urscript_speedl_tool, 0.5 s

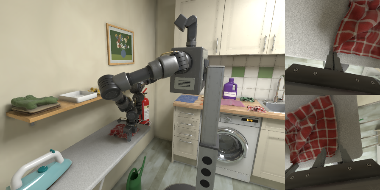R -64 498 1164, -14 99 7, 44 0 90, 42. L -97 548 963, -12 98 14, 46 -7 89, 2. Base. Camera 1451, 0 23 97, 100 1 0

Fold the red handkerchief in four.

speedl(in_tool([-0.055, 0.001, 0.005, 0.01, -0.14, 0.00]), a=5) # right
rq_move(158) # right
speedl(in_tool([0.000, 0.000, 0.000, 0.00, 0.00, 0.00]), a=5) # left
rq_move(255) # left
set_base([0.000, 0.000, 0.000])
